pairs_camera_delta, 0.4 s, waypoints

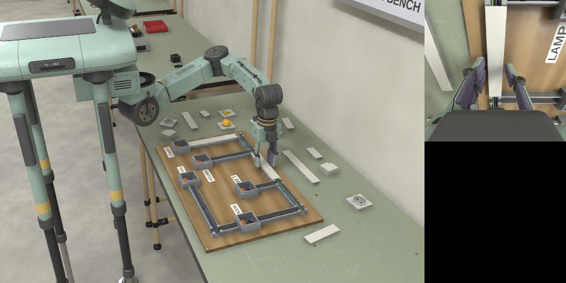R 179 65 1502, 0 86 52, -94 18 -30, 39. Base. Camera 876, 0 -86 -52

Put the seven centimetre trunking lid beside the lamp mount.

position x=+18 y=-19 z=+0 rotation rx=+0.0 ry=-0.1 rz=+0.1 grip=+1 | base forward=+0 left=+0 turn_left=+0.0
